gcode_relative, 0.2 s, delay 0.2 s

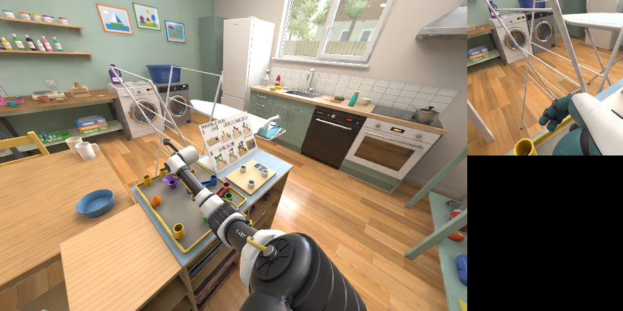R 689 -464 910, 59 35 -72, 50 -86 -1, 49, tips 15 14 124, 23 78 125, 6 79 125, -10 40 66, -22 39 59. Base. Head -57 31. Camera 76 -80 1419, 42 -72 -56, -84 -54 6

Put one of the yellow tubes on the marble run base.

G91 G1 X0.6 Y-0.2 Z-0.2 A0.0 B0.0 C0.0 S47.5
M100 (thumb) 0.0 -5.8 0.7
M100 (index) 0.0 3.6 -0.2
M100 (middle) 0.0 3.5 0.7
M100 (ring) 0.0 0.5 1.4
M100 (little) 0.1 0.0 1.7
